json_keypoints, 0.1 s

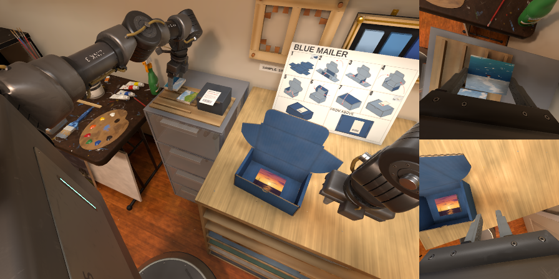R 549 -167 119, 25 8 -96, 31 -95 0, 30. L 584 611 59, -14 23 -96, 88 47 -2, 89. Base. Camera 205 -134 584, 39 52 -76, 77 -63 -3
{"right": {"points": [519.2, -176.8, 235.0, 541.4, -143.5, 119.1, 557.1, -190.8, 119.3]}, "left": {"points": [601.3, 584.2, 175.1, 632.9, 637.0, 58.5, 536.1, 585.8, 60.5]}, "base": [0.0, 0.0, 0.000]}

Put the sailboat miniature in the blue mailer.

{"right": {"points": [518.1, -176.6, 235.8, 540.3, -143.4, 120.0, 556.0, -190.8, 120.1]}, "left": {"points": [579.9, 567.1, 218.1, 608.9, 618.1, 101.3, 517.3, 569.8, 103.4]}}
